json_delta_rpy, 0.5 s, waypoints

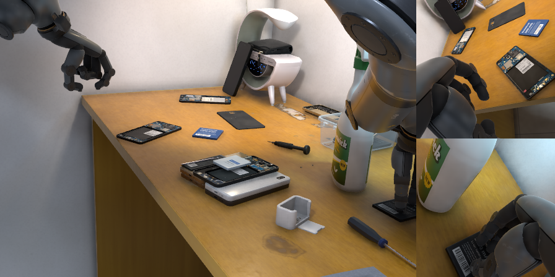R 528 -385 21, -1 -1 -100, 99 10 -1, 19, tips 17 27 124, 25 63 125, 6 63 125, -13 40 66. L 441 258 102, 0 0 -100, -100 9 0, 14, tips 17 -25 108, 26 -68 109, 6 -44 75, -13 -41 67. Base. Camera -295 -581 377, 77 55 -32, 59 -81 4

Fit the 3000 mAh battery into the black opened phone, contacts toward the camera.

{"right": {"position": {"x": -37.7, "y": 34.4, "z": 0.0}, "rotation": {"roll": 0.2, "pitch": 0.2, "yaw": -0.2}, "grip": 0.17, "thumb": {"thumb_x": 0.0, "thumb_y": 3.0, "thumb_z": 0.0}, "index": {"index_x": -0.2, "index_y": 0.0, "index_z": 0.0}, "middle": {"middle_x": 0.0, "middle_y": 0.7, "middle_z": 0.6}, "ring": {"ring_x": 0.0, "ring_y": 0.1, "ring_z": 0.0}}, "left": {"position": {"x": -0.3, "y": -0.9, "z": 0.5}, "rotation": {"roll": 0.1, "pitch": 0.2, "yaw": 0.2}, "thumb": {"thumb_x": -0.6, "thumb_y": 0.5, "thumb_z": -0.1}, "index": {"index_x": -0.3, "index_y": -0.3, "index_z": -0.9}, "middle": {"middle_x": 0.0, "middle_y": 0.0, "middle_z": 0.1}, "ring": {"ring_x": 0.0, "ring_y": 0.2, "ring_z": -0.5}}}
